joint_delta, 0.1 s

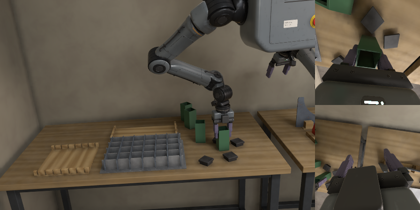R joints -14 -7 4 132 -24 -93 8, 408 -209 290, 43 4 -90, 15 -99 2, 94. L joints 43 42 -103 113 -56 -48 -34, 207 170 78, 0 0 -100, -7 -100 0, 55. Torso joints 689. Base. Camera -1074 648 742, 93 -13 -34, -16 -98 -8

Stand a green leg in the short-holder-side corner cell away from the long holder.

L500500500500500500500490
